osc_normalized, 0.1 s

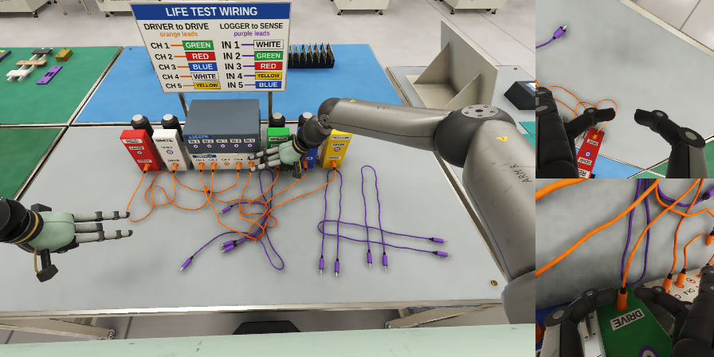R 658 -50 38, 13 45 -89, -15 89 43, 23, tips 0 -21 129, 23 101 130, 0 20 131, -23 101 131. L 362 418 153, 22 -3 -97, -34 93 -11, 24, tips 0 22 129, 23 -100 131, 0 -20 130, -23 -103 129. Base. Head -2 53. Camera 129 0 694, 60 -2 -80, -3 -100 0

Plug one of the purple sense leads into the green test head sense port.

[-0.086, -0.011, 0.057, 0.000, 0.000, 0.000, 0.63, 0.000, 0.000, 0.000, 0.000, 0.006, 0.000, 0.000, 0.000, 0.000, 0.000, 0.000, 0.000, 0.000, 0.000, 0.000, 0.000, 0.000, 0.000, 0.62, 0.000, 0.000, 0.000, 0.000, 0.000, 0.000, 0.000, 0.000, 0.000, 0.000, 0.000, 0.000, 0.000, 0.000, 0.000, 0.000, 0.000]
